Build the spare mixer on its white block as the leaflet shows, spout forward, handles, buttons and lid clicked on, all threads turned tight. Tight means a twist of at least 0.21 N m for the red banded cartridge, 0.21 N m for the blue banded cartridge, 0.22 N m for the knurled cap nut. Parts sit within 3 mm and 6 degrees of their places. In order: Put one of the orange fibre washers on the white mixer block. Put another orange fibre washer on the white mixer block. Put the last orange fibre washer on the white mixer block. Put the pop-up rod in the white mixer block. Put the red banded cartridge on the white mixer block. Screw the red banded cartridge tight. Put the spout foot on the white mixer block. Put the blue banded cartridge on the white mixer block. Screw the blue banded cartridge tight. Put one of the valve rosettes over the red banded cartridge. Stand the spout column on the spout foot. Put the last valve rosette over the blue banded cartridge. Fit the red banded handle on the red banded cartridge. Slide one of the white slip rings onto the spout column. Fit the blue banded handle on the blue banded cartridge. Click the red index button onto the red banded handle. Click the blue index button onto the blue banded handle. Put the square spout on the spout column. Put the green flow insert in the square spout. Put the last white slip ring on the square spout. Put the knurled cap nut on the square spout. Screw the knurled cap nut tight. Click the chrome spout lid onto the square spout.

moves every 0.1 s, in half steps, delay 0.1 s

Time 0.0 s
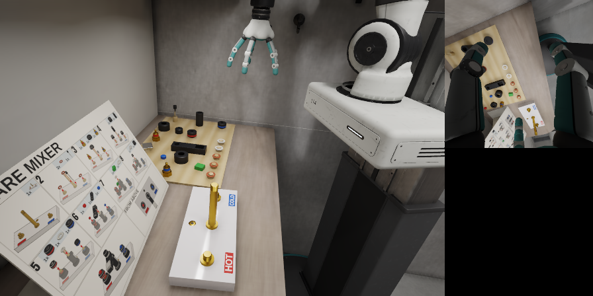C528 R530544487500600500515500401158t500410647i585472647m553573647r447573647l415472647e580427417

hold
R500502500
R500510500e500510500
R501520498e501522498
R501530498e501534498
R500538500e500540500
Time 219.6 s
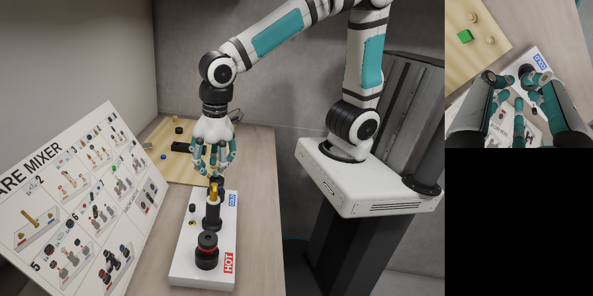C528 R496592397500600500488500401035t500475646i524492647m515521647r485521647l476492646e582483425

R416512586500508500500t500501500i499500500m498497500r501499500l501500500
R414518585500510500500t500502499i497501499m499498499r502497499l503501499
R412522581502510501500t500507497i490503496m495493496r506491495l509503496
R410526576502508501500t500499501i502500501m501501501r499501501l498499501
R406526571501504503500t500502500i497501499m497496499r502497499l503501499
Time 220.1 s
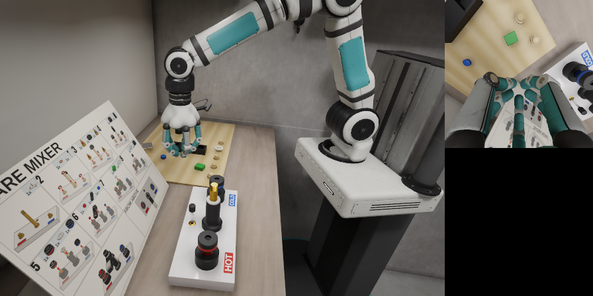C528 R472596418501600500481500402017t500482643i515495643m510514643r491512643l485495643e563489427

R403528563501496503500t500493504i510497505m505507505r494509505l491497505
R399530551501490503500
R393532528501484503500
R392534505501482503500
R407532486501486503500
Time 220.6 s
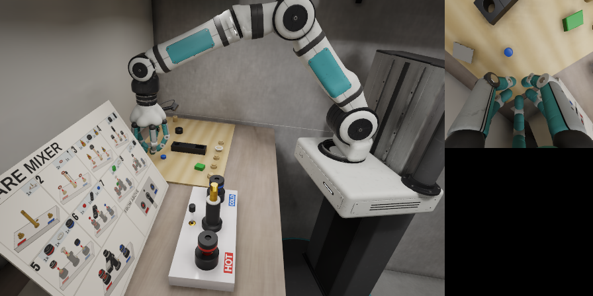C528 R445604433501600500486500401028t500478647i521493646m513517647r488518646l480493646e540505432

R429528475501490503500
R453522477501494503500
R474520486499496502500
R488514493
R497508496
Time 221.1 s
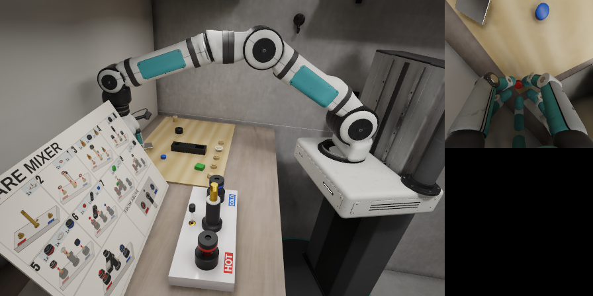C528 R427611429501600500494500400029t500477647i521493647m513518647r487519647l479493646e526522430

hold
hold
hold
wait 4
R502508501
R502516501
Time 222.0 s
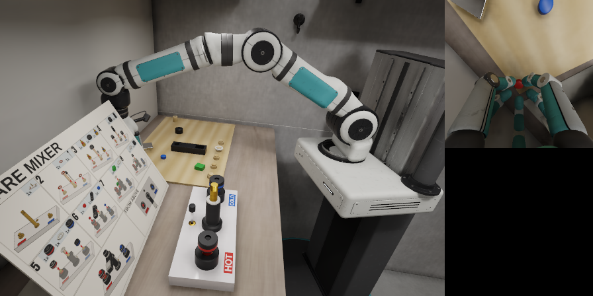C528 R427613428500600500495500400029t500477647i521493647m513518647r487519647l479493646e525523430

R502522501
R502520501
R502514501
hold
R502498501502500501500
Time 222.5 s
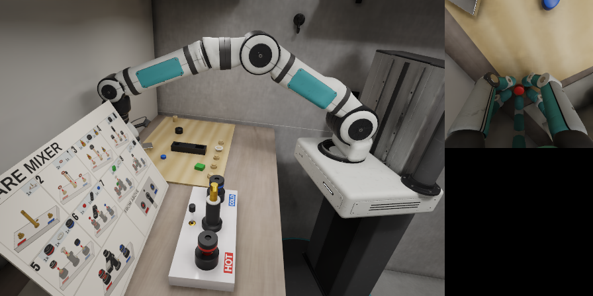C528 R427618428500600500495500400029t500477647i521493647m513518647r487519647l479493646e524525430

Rt500502500i498500500m499498500r501498500l501501500
Rt500506500i495501500m497496500r502496500l504502500
Rm497495500r503496500l505502500
Rt500506500i495502500m496495500r503496500l505501500
Rt500506500i495502500m496495500r503496500l505501500
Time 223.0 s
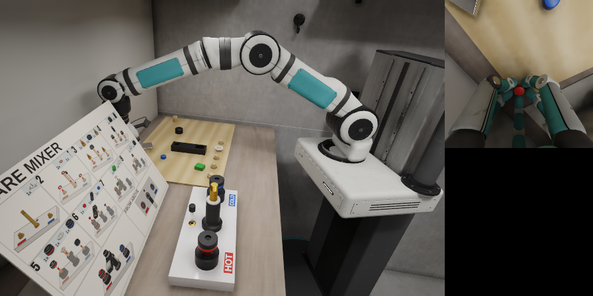C528 R427618428500600500495500400021t500482647i518494647m511515647r489516647l482494647e524524430

Rt500504500i495502500r503495500l505501500
Rt500500499i494502500m499499499r500499500l500500499
Rt500506496i494502496m495493495r504494496l506502496
Rt500510495i489504493m491488492r508490493l512504493
Rt500513493i485505489m489485489r511486489l517505490
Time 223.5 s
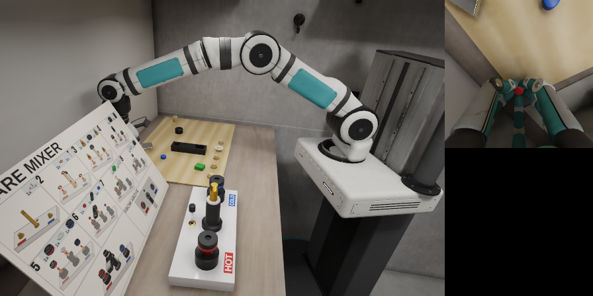C528 R427618428500600500495500400017t500484647i514495648m509513648r490514648l484495647e524524430

Ri486505491l516505491
Ri486504491
Rm490486490
Rr511487491
hold
hold
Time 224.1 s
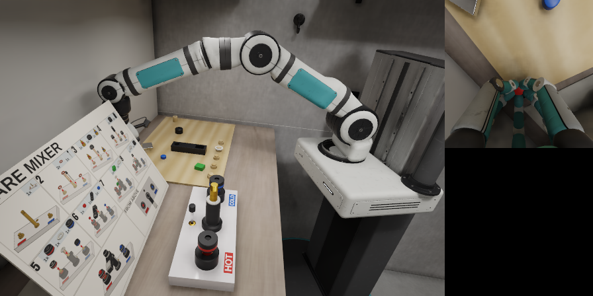C528 R427618428500600500495500400015t500486647i513496646m509512647r490513647l485495646e524524430

hold
hold
hold
R503498499
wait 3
R504484502
R509466505
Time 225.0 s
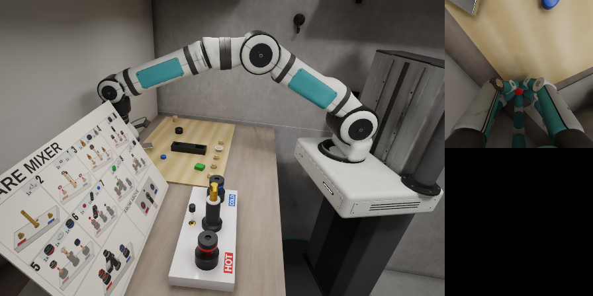C528 R427618428500600500495500400015t500486647i513496646m509512647r490513647l485495646e524524430

R533450514500498500500
R564440521500494500500
R591438521500490500500
R609444510498486499500
R611450481498482499500
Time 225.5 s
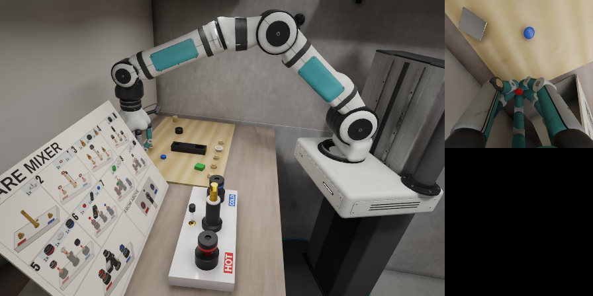C528 R439605432499600500499500400015t500486647i513496646m509512647r490513647l485495646e536509431

R602454451501478498500m489487490r512487490l515506491
R587460420501478498500
R573464401501478498500
R561470390499480497500
R552476385499484497500
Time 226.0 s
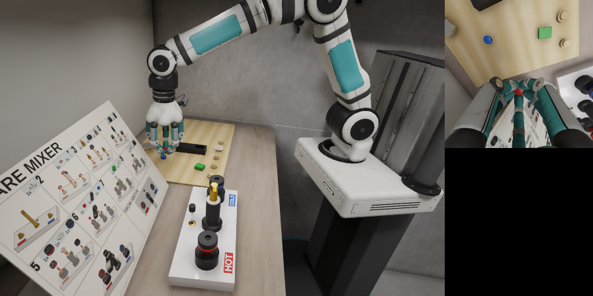C528 R464594417499600501517501402015t500486647i513496646m509512647r490513647l485496646e558491426

R545480381499486497500
R540482378498488499500
R537482379498488499500
R536482381498488499500
R538484382498488499500
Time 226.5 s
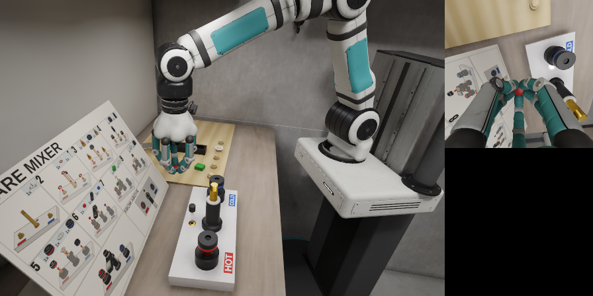C528 R476589384500600501530501405015t500486647i513496646m509512647r490513647l485496646e565489418

R544488383498488499500
R556494387498488499500
R563500393497490501500
R562508408499494502500
R556516428500496500500
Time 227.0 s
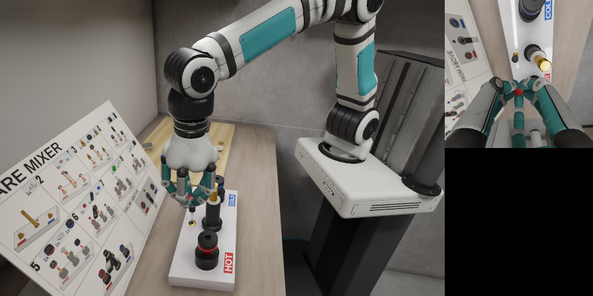C528 R489587353500600500540501409015t500486647i513496646m509512647r490513647l485496646e568490408

R539522453498496499500
R523522474
R512516491
R505508498
hold
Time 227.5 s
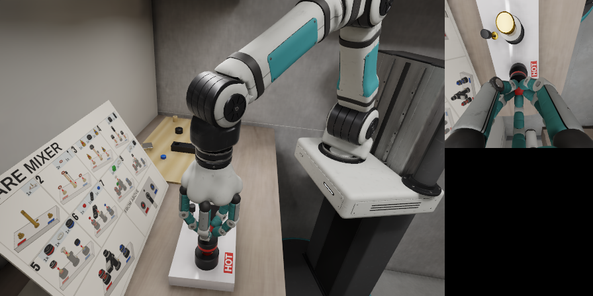C528 R498592340500600500543501410015t500486647i513496646m509512647r490513647l485496646e569491403

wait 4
R503498504
Rt499511494m488487490
hold
R501498503
hold
hold
hold
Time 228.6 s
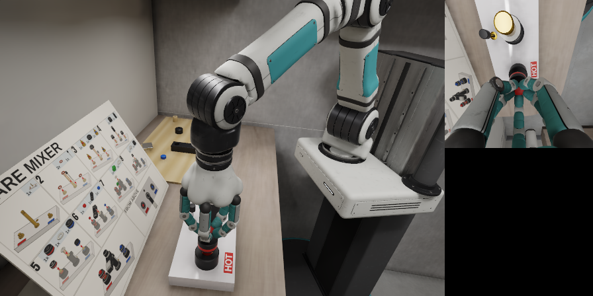C528 R498593341500600500543500410015t500486647i513496646m509513647r490513647l485496646e569491403

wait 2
R500502504
R500506504
R500510504
R500510504
R501508503
R501506503
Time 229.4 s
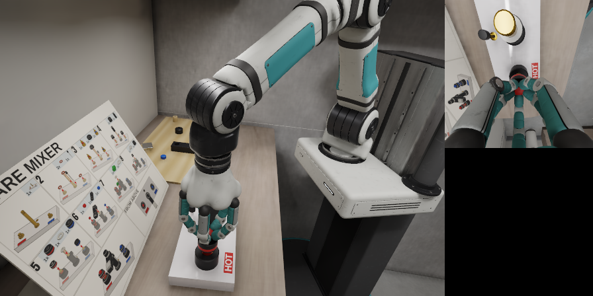C528 R498595341500600500543500410015t500486647i513496646m509513647r490513647l485496646e569491403

R504504502
Rt499511495r512486489l515505492
hold
hold
Rt499508496i490503494m491490493r509489492l511504494
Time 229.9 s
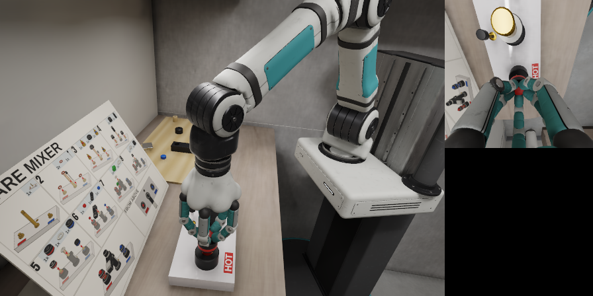C528 R498596341500600500543500410015t500486647i513496646m509512647r490513647l485495647e568492403

Rt500503499i496501498m497497498r503496498l504501498
Rt500499500i501500500m500501500r500501500l499500500
R501500503
Rt500499500m501500500r500500499
Rt500499500i501500500m501501500r500500499l499500500
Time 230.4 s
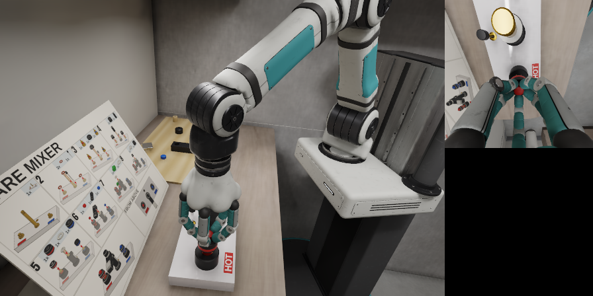C528 R498596341500600500543500410018t500485647i515495647m510514647r489515647l483495647e568492403

Rt500496500i503499500m502502500r499502500l497499500
Rt500491499i506498499m504506499r496505499l493498499
Rt500490499m505507499r496506499l492497499
Rt500495500i504498501m505506500l493497500
Rt500503500i499500501m500499501r501499501l501500501
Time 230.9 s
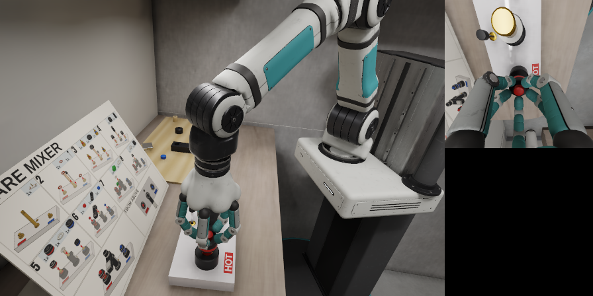C528 R498596341500600500543500410032t500476646i520494646m513519646r486519646l477493646e568492403

R502494501i496501501
R503492499t500505500i495502500m497496500l505501500
Rt500505500i494502500m496495500r503495500l506502500
R502496501t500505500i494502499r503495499l506502499
Rt500505500i494502500m497495500r504495500l505502500
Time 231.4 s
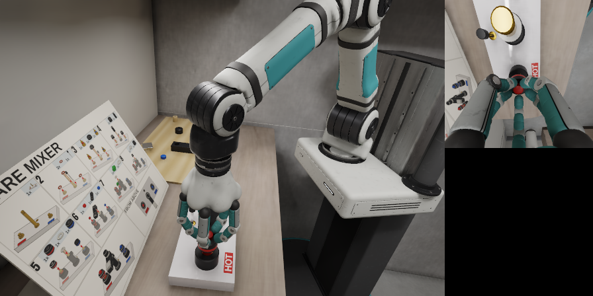C528 R498596341500600500543500410022t500482647i516495647m511515647r488516647l481494647e568492403

Rt500505500i498500500m496495500r504496500l505502500
Rt500500499i499500499m496495500r500500499l501500500
Rt500506496i490503494m495493495r505493495l508502495
R501502503t500512493i482506489m490487489r510486490l516505490
R501504503t500516491i477508485m487483485r513482487l522507486
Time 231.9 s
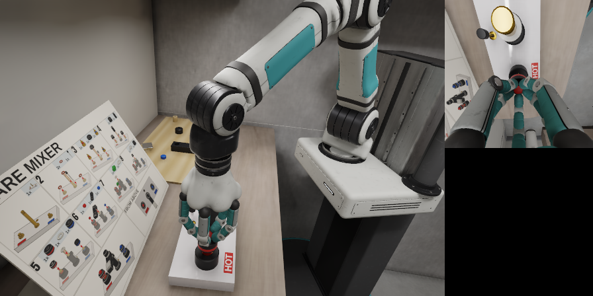C528 R498596341500600500543500410016t500485646i513496647m509512648r490514646l484494647e568492403

R501506503
R501508503i479507486
hold
Ri479506486
hold
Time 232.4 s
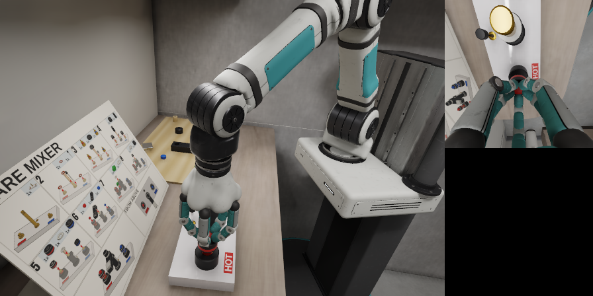C528 R498596341500600500543500410014t500486646i512496647m509511646r490513646l484495647e568492402

hold
R501502503
R501498503
R501494503
R501492503
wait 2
Rt500507496i489503494m493492494r507491494l511503494
Rt500499500i499500500m500499500r500499500l501500500
Ri501500500m500501500r500501500l499500500
hold
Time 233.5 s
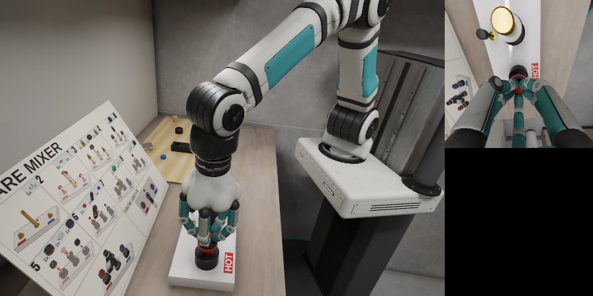C528 R498596341500600500543500410017t500484646i514496648m510512647r489514647l483495647e569491403

Rt500499500i500500499m500500499r499500499l499500499
R502498501i500500499m500500499r499501500
Rt500495500i504498499m503504499r497504500l495498500
Rt500495500i508497499m504506499
Rt500495500m503505500l497499500
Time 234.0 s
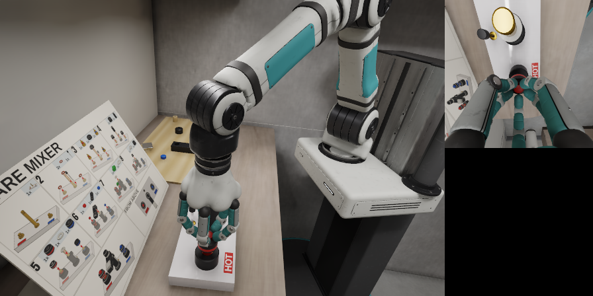C528 R498595341500600500543500410023t500481646i516495646m511515646r488516646l481494646e569491403

Ri504499500
hold
hold
R500484504
R491468511t500499500i501500500m501501500r500501500l498499500
R470460534
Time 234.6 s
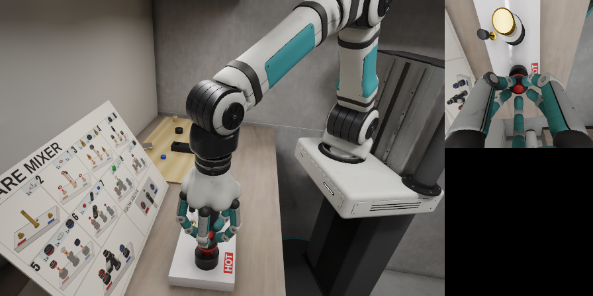C528 R498594341500600500543500410029t500477646i522493646m513518646r486518647l479493646e569491403

R448464561t500499500
R435474585500502500500
R433486600500506500500
R444500613500510500500
R459510619500512500500
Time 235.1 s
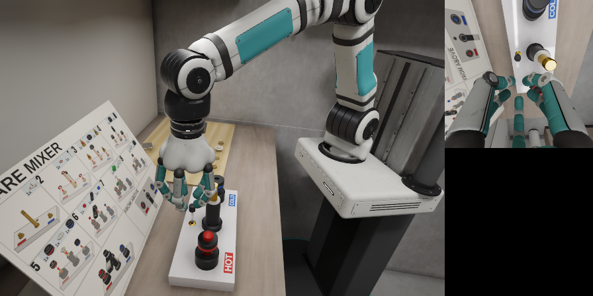C528 R484587358500600500541500409031t500476646i523493646m514519646r486519647l477492646e566490409

R471518623502512501500
R477522624502512501500
R477522624502512501500
R477522624502510501500
R475524623502508501500
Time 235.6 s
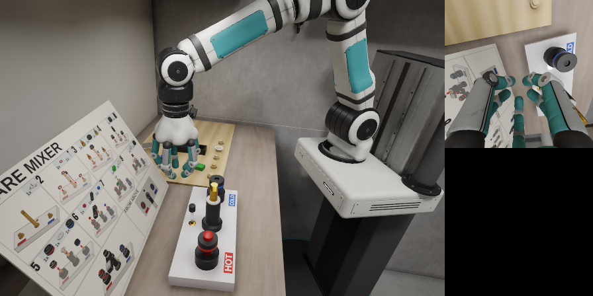C528 R475592391500600500530500405031t500476646i523493646m514519646r486519647l477492646e564489419

R474526622500506500500
R468530620
R463532617502500501500
R458534614502496501500
R455536610502496501500
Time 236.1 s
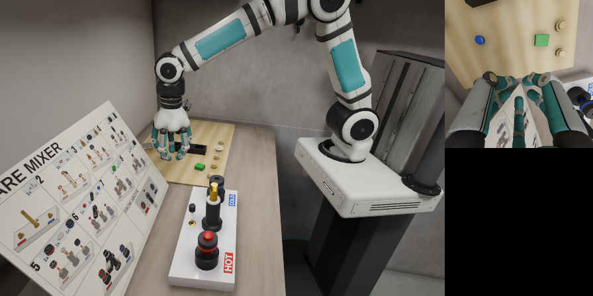C528 R466600423501600499526499404031t500476646i523493646m514519646r486519647l477492646e557492429

R459536596502496501500
R464534578
R476530553
R486524529
R496516511
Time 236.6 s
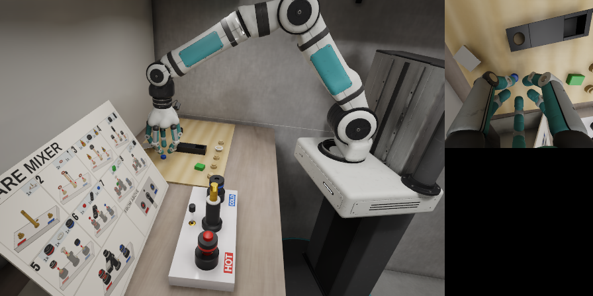C528 R456610446501600500529499404031t500476646i523493646m514519646r486519647l477492646e546500437

R500510504
hold
hold
hold
R502498501500498500500
hold
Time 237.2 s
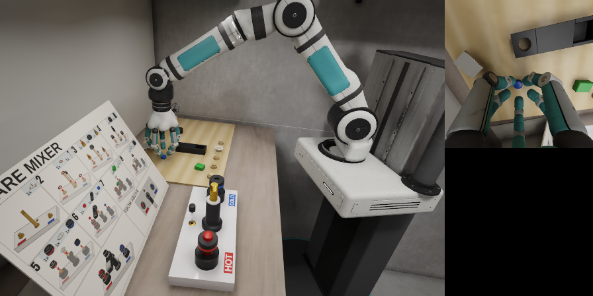C528 R455613448500600500529500404031t500476646i523493646m514519646r486519647l477492646e544501438

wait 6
R501498498
hold
hold
hold
R501506498t500502500i498500500m498498500r501498500l503501500
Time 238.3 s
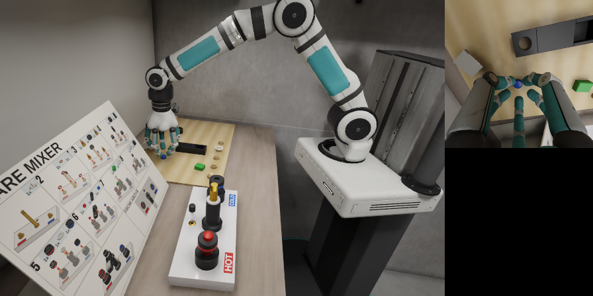C528 R455613448500600500530500405031t500476646i523493646m514519646r486519647l477492646e544501437

R499516497t500503499i496501498m497497498r503496498l504501498
R498524499t500501500i500500501m500500501r500499500l501500500
R500524500t500503501i498501501m499498501r502497501l502501501
R502514501t500504501i498501501m499498501r502498501l502501501
Rt500505500i495501500m497496500r503496500l504502500
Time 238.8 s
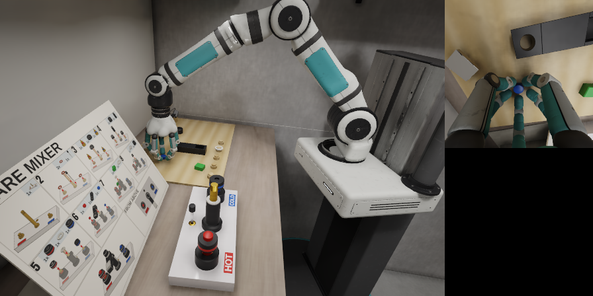C528 R454618447501600500530500405026t500479647i521493647m513518647r488516647l480493647e542503438

Rt500506500i495501500m497495500r504495500l505502500
Rt500506500i495501500m497496500l505501500
Rt500501500i495502500m497495500r500499500l505501500
Rt500500499i499501500m499499500r500500499l506502500
R503498499t500506497i495502497m496495497r505493496l505502497
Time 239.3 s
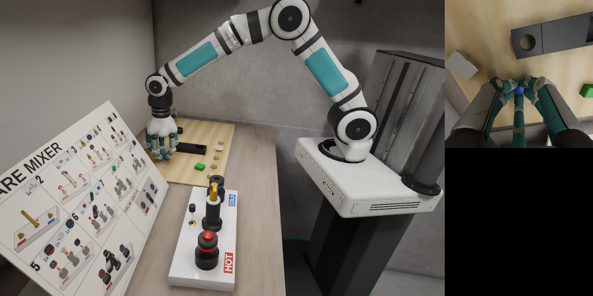C528 R454618447500600500530500405017t500484648i516495648m510514648r490514648l485495648e542503438

R503486499t500511495i489504493m493490493r509488493l510503493
R506470494499502502500t500514493i483505490m489486489r511484490l515505490
R523454474499504502500
R544446449500506500500m490486490r510486490
R561444426500510500500r511486490
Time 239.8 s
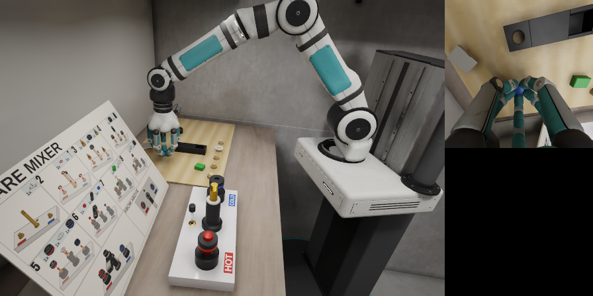C528 R458611443500600500528500404014t500485647i515495647m509513647r491512647l486495646e546500436

R572450414500512500500
R577454410501512498500
R580456409499512497500
R580458409498514499500
R578458408498514499500
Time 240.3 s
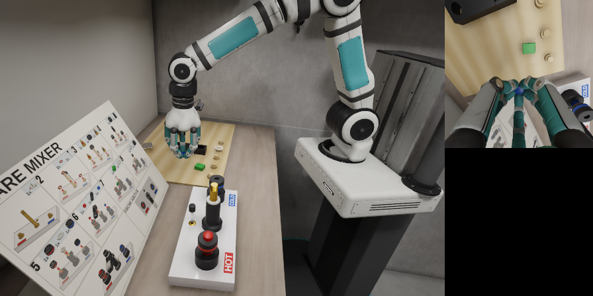C528 R477598420499600501517501401014t500485647i515495647m509513647r491512647l486495646e565488428

R578458408498512499500
R577462410498512499500
R570476418499512497500m492486490r511487490l514506491
R559492430499508497500
R542508452498506499500
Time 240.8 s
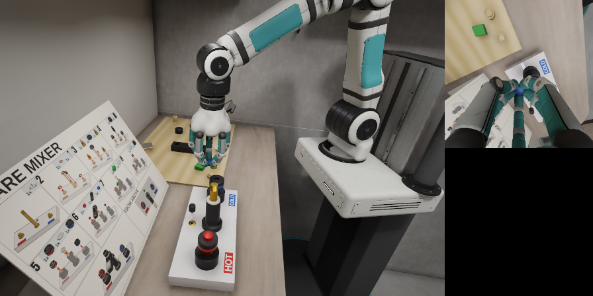C528 R497590396499600501506501400014t500485647i515495647m509513647r491512647l486496646e583482425

R524514472498504499500
R512514491
R503508499
R502504501
hold
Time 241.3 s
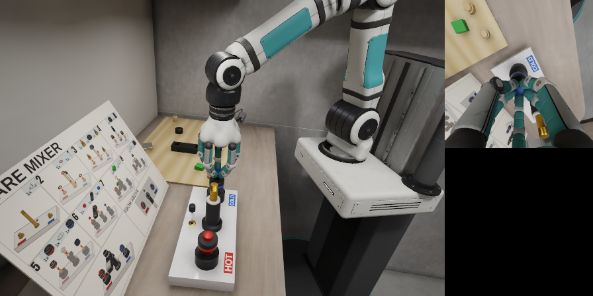C528 R502593390500600500503500400014t500485647i515495647m510513647r492512647l486496646e585482425

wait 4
R500498504
hold
hold
Ri484504490m491486491r510487491l514504491
hold
hold
hold
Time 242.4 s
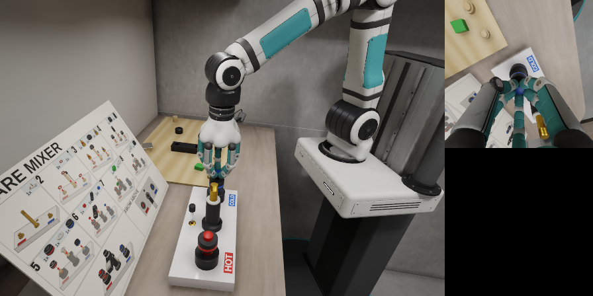C528 R502593391500600500504500400014t500485647i515495647m510513647r492512647l486496646e585482424

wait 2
R501502503
R501506503
R501510503
R501510503
R501510503
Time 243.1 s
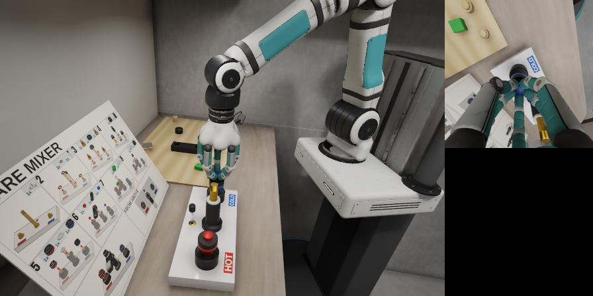C528 R501595391500600500504500400014t500485647i515495647m510513647r492512647l486496646e584482424

R502508501
hold
R503500504
hold
hold
